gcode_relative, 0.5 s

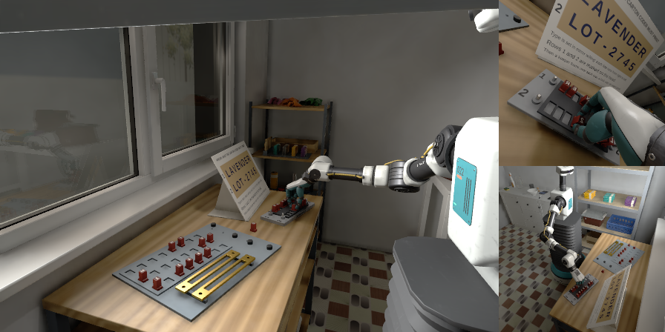R 453 -663 45, 2 -1 -100, 92 -38 2, 5, tips 16 30 124, 16 57 126, 7 44 70, -10 40 62, -21 39 56. Base. Camera 346 625 544, 22 -94 -25, -97 -24 2

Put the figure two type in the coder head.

G91 G1 X0.1 Y-0.6 Z5.8 A0.0 B0.0 C0.0 S10.7
M100 (thumb) -0.5 -10.2 1.3
M100 (index) -0.9 8.7 1.3
